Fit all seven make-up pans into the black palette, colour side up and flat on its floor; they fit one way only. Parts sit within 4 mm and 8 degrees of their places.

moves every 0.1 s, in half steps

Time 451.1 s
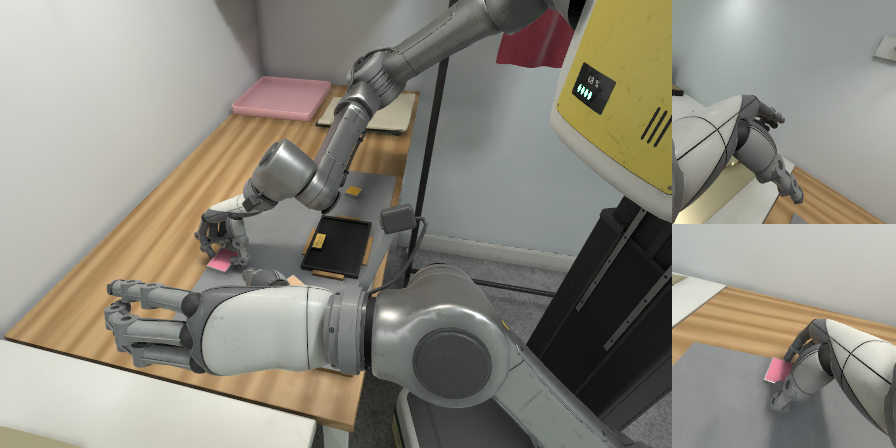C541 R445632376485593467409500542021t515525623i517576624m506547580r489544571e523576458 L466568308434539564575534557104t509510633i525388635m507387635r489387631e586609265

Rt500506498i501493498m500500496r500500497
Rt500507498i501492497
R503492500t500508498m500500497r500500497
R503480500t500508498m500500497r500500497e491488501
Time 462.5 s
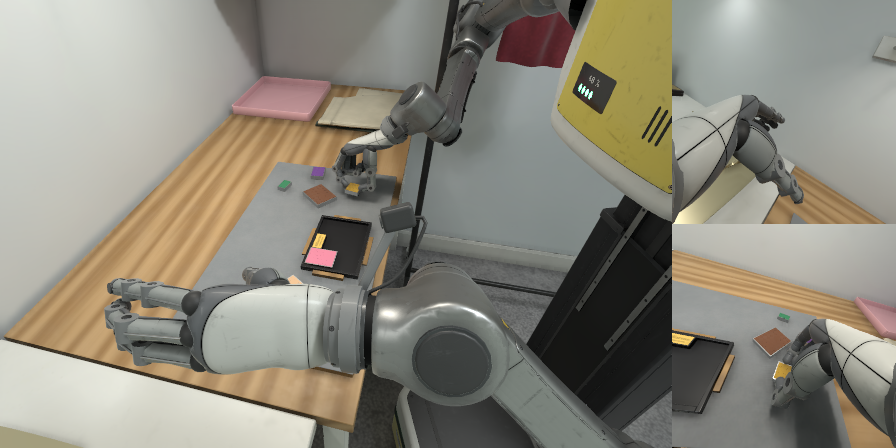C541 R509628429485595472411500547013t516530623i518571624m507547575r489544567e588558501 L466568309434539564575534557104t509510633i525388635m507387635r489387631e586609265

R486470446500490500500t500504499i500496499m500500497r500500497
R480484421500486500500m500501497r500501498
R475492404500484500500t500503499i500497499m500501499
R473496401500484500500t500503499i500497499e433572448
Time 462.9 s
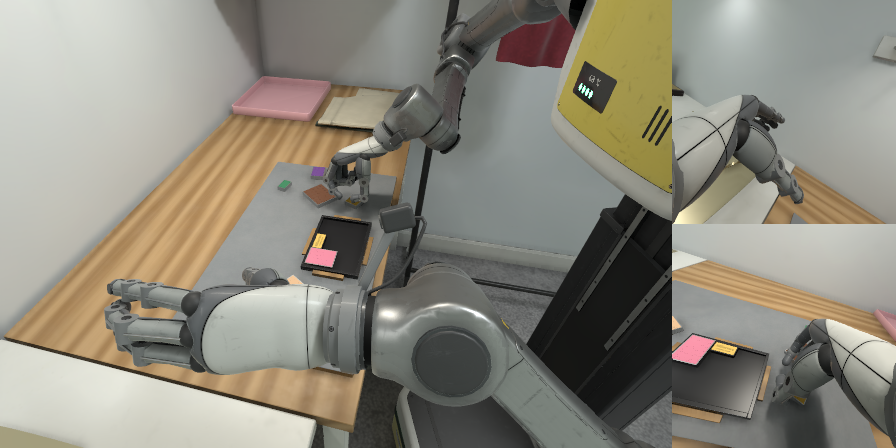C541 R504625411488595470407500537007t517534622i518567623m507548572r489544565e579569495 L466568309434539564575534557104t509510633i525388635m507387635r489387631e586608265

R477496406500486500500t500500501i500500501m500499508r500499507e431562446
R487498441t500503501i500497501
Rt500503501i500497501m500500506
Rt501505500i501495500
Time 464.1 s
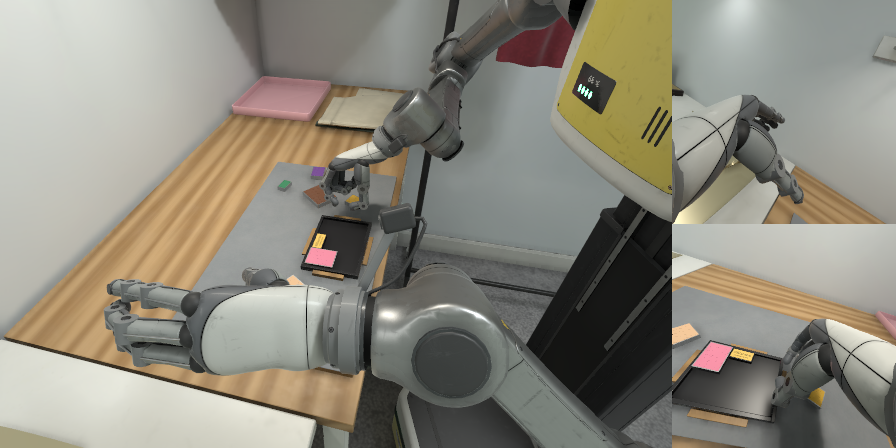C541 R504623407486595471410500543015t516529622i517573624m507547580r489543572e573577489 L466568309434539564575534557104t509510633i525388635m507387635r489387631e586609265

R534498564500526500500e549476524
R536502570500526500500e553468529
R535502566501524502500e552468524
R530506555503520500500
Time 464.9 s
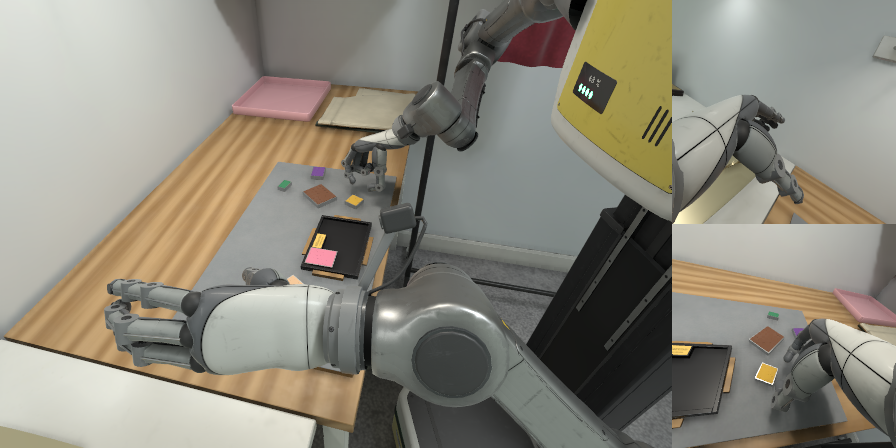C541 R514625427480595475422500563019t516526622i517575624m507547580r489543572e591567497 L466568309434539564575534557104t509510633i525388635m507387635r489387631e586609265

hold
hold
hold
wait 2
R495504494
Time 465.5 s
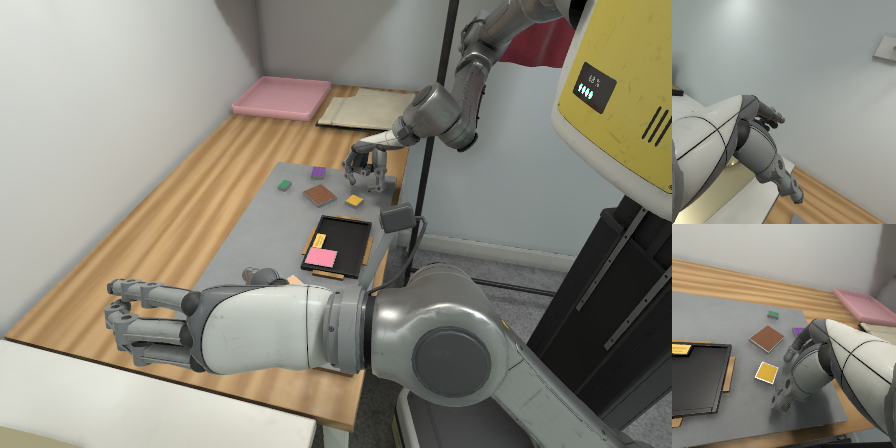C541 R514626427480595475422500563019t516526622i517575624m507547580r489543572e591567497 L466568309434539564575534557104t509510633i525388635m507387635r489387631e586609265

R489510485
R486514481
R486516478
R490516483
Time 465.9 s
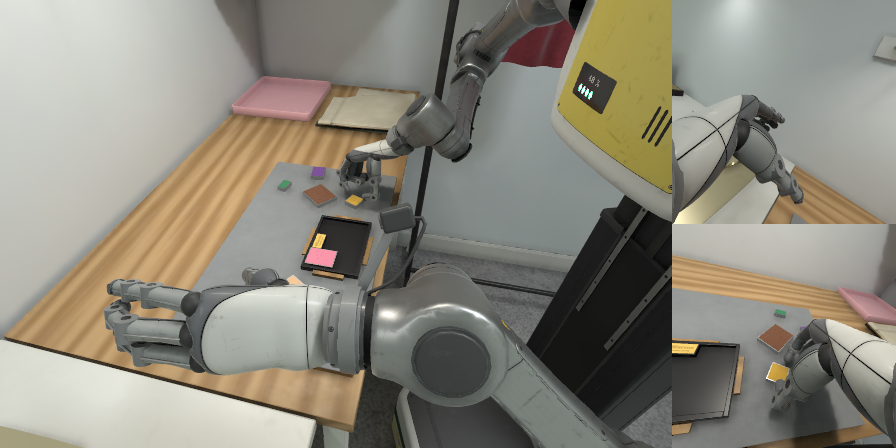C541 R510630423480595475422500563019t516526622i517575624m507547580r489543572e589573493 L466568309434539564575534557104t509510633i525388635m507387635r489387631e586609265

R495514489e486512491
R498510494e489506495
R500504497
R502500499500500500500
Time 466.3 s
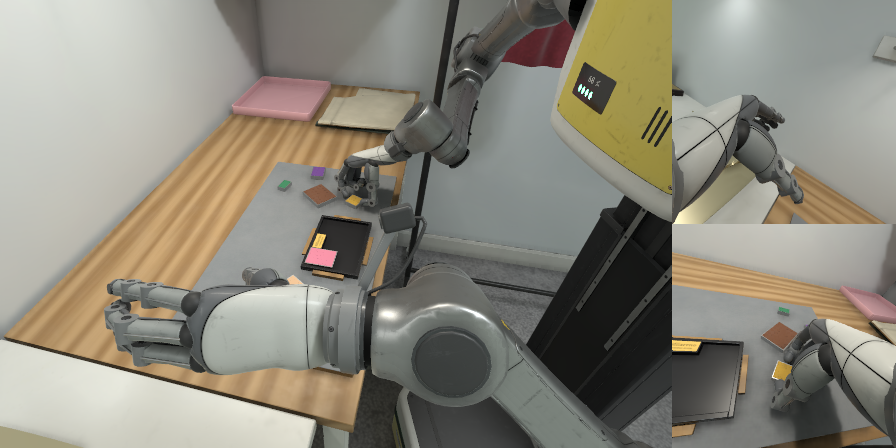C541 R510632422480595475422500563019t516526622i517575624m507547580r489543572e587575492 L466568309434539564575534557104t509510633i525388635m507387635r489387631e586609265

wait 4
Rt501504500i501496500
Rt501506500i501494500
Ri500494500
Rt500502500i500494500
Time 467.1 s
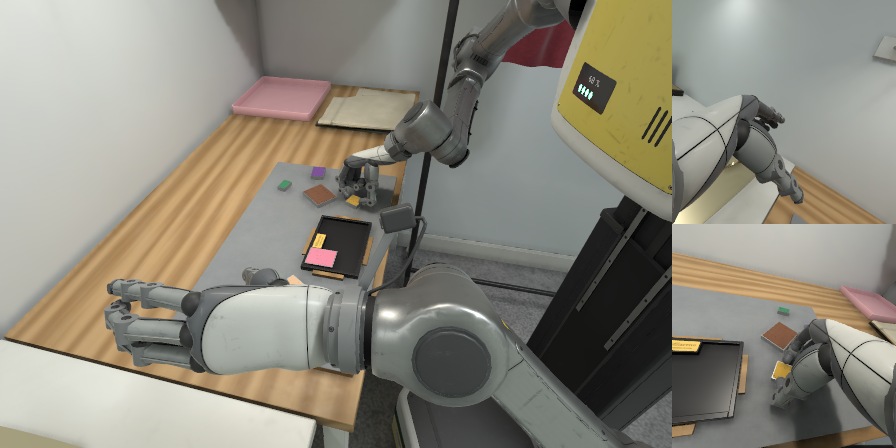C541 R510632422480595475422500563013t516530623i518571624m507547580r489543572e587575492 L466568309434539564575534557104t509510633i525388635m507387635r489387631e586609265

Rt500503499i500497499r500500499
Rt501506498i501495497m500500497r500500497
R502494499t501507498
R500480497t501508498i501493498m500500496r500500497
R497470485500496500500t501508498i501493498m500500497r500500497
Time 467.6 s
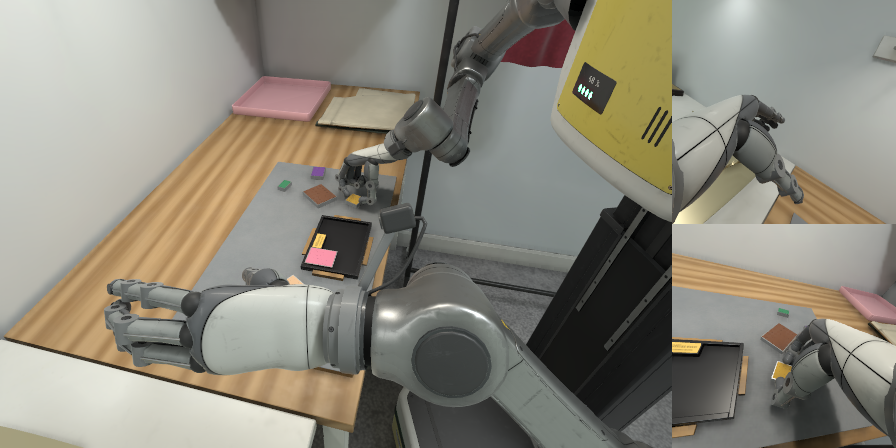C541 R509630422480595475422500563013t516530623i518571624m507547577r489543568e587574492 L466568309434539564575534557104t509510633i525388635m507387635r489387631e586609265

R489466468500486500500t501506498i501495498m500500497r500500497
R481472442500476500500t501505499i501495498m500500497r500501497
R472484419502470499500t500505499e433526472
R467492403500468500500t500505499e421534463
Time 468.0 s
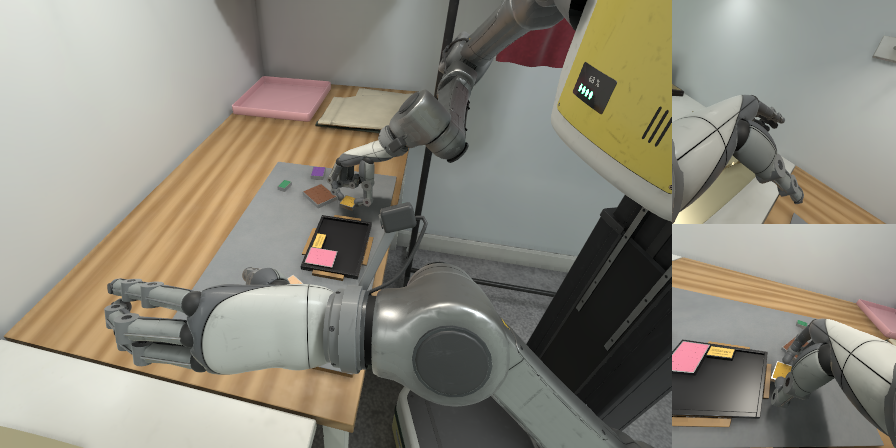C541 R505625410485595473413500550013t516530623i518571624m507547573r489544565e577578489 L466568309434539564575534557104t509510633i525388635m507387635r489387631e586609265

R466498401500468500500t500506498i500494498m500500499e423534455
R470500411500472500500t501507498i501493498m500500498r500501499e432532453
R475498424498480501500t500507498i501492497m500501498r500501498e445524458
R483502443497486500500t500508498m500501497r500501498
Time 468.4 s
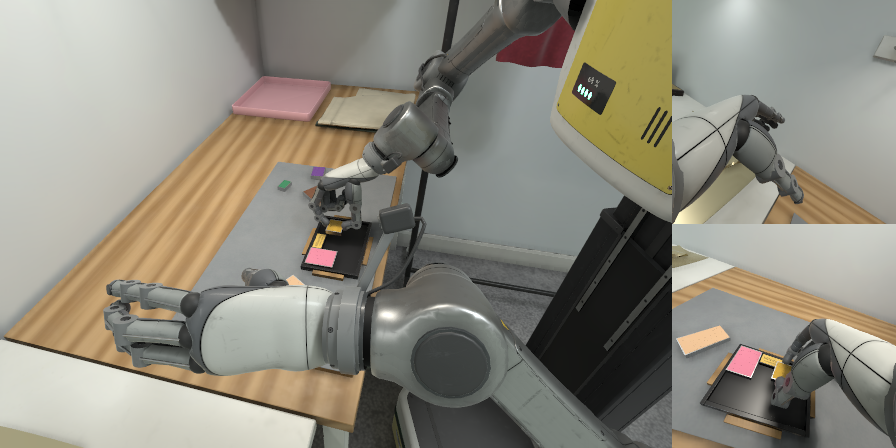C541 R498625391490595471405500531013t516530623i518571624m507548571r489545563e563585478 L466569308434539564575534557104t509510633i525388635m507387635r489387631e586609265

R490504463499492498500t500509498i501491497r500501498
R496506481500496500500t501509498m500500498r500501498
R499506491t500508498i501492497
R502506499t500505498i501494498
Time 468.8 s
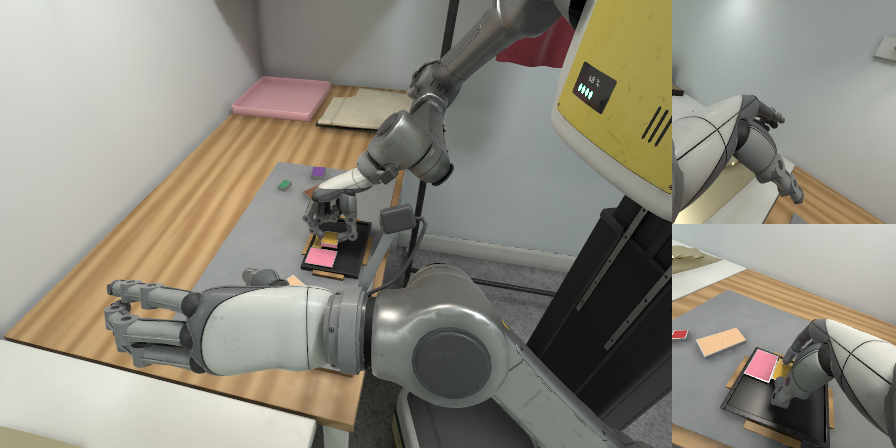C541 R497626385492595470404500527013t516530623i518571625m507548569r489546561e559587475 L466568308434539564575534557104t509510633i525388635m507387635r489387631e586608265

Rt500505498i501495498m500500502r500499502
Rt500505498m500500503r500499503
Rt500505499m500499503
Rt500505499m500499502r500499502
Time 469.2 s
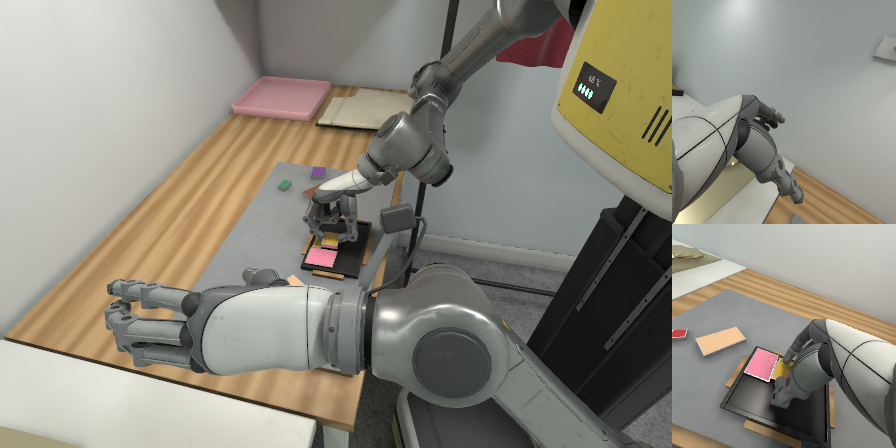C541 R497627385492595470404500527013t516530623i518571625m507548571r489545563e560587475 L466568308434539564575534557104t509510633i525388635m507387635r489387631e586608265

R502498499
hold
hold
R503498500497500502500
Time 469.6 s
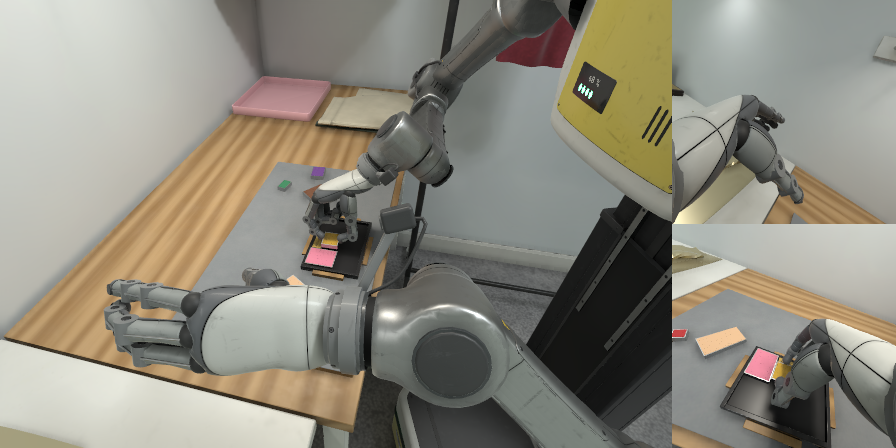C541 R497627385491595469404500527013t516530623i518571624m507547572r489545565e560587475 L466568308434539564575534557104t509510633i525388635m507387635r489387631e586608265

R503500500494502505500
R504500502489502505500
R505502504489500505500
R502502503491502504500
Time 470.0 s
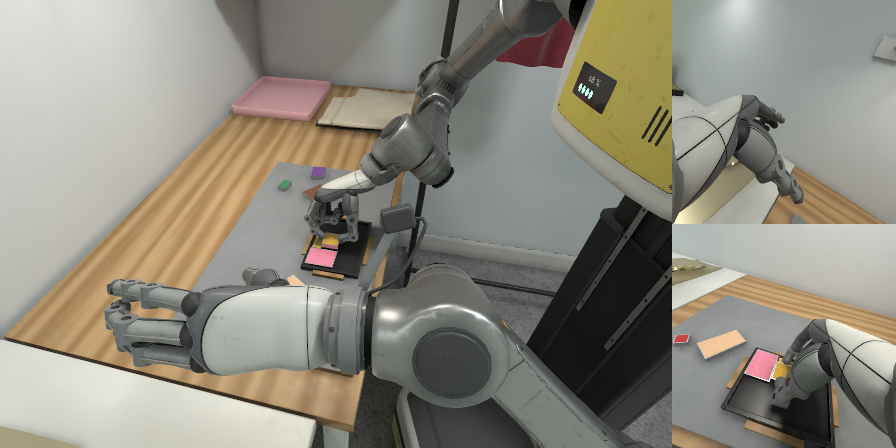C541 R497627385488592463404499528013t516530623i518571624m507547572r489545565e564587477 L466568309434539564575534557104t509510633i525388635m507387635r489387631e586608265

R503504500
R502504499498500501500t500505498m500500501
R502504496t500505498
R503504498t500505498
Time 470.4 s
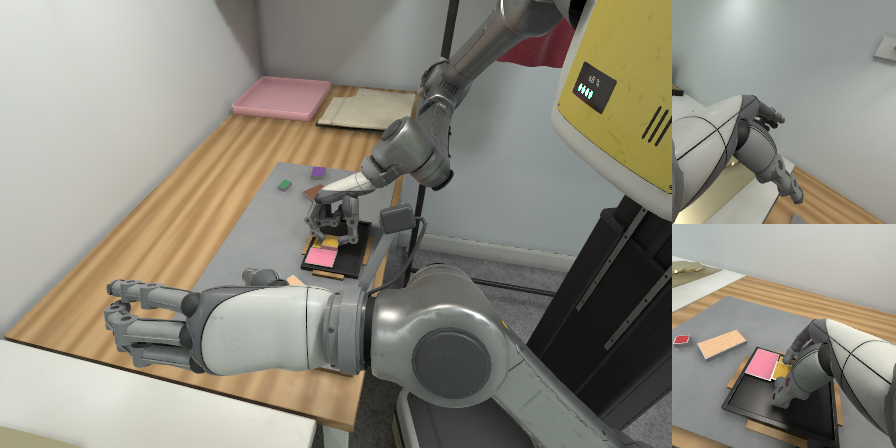C541 R497629385487591462404499528013t516530623i518571624m507547573r489545565e566587477 L466569308434539564575534557104t509510633i525388635m507387635r489387631e586608265

R502504499t500505499
R500504500t500505499
R499506498t500505499
R500506497t500505498
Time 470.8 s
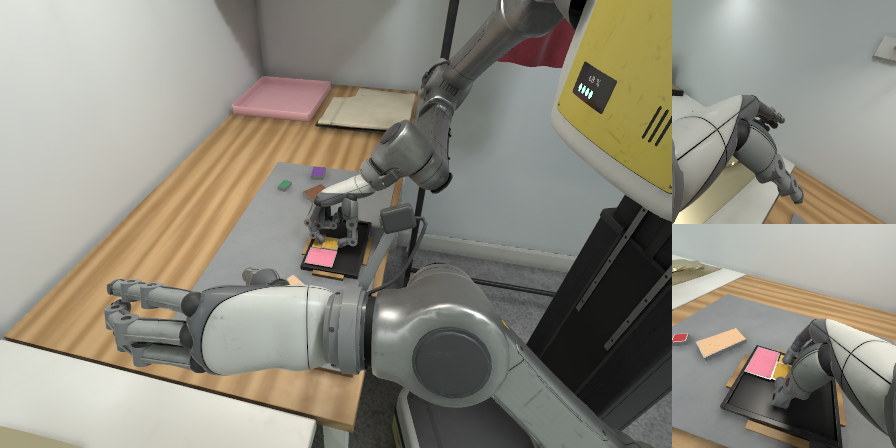C541 R497630385487591462404499529013t516530623i518571624m507547573r489545565e566588477 L466568309434539564575534557104t509510633i525388635m507387635r489387631e586608265

Rt500505498
R502500499t500505499
Rt500505499
Rt500505499
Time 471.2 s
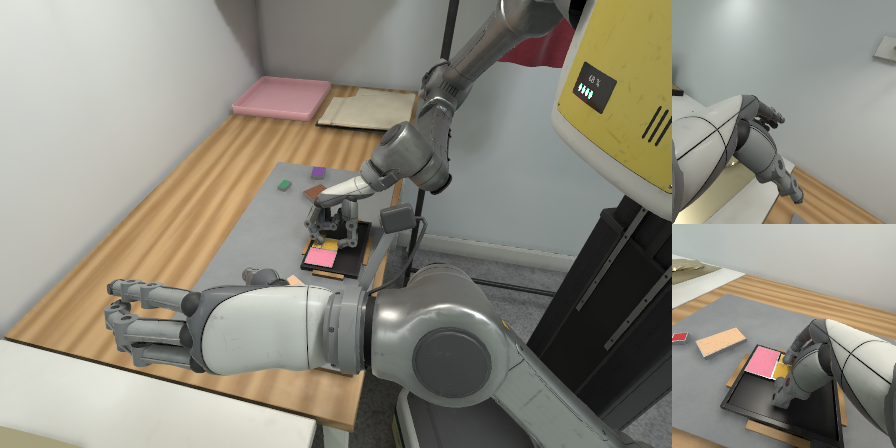C541 R497630385487591462404499529013t516530623i518571624m507547573r489545565e566588476 L466568309434539564575534557104t509510633i525388635m507387635r489387631e586608265

Rt500505499
Rt500505499
Rt500505499
Rt500505498
Rt500505498
Rt500505498
Rt499505499
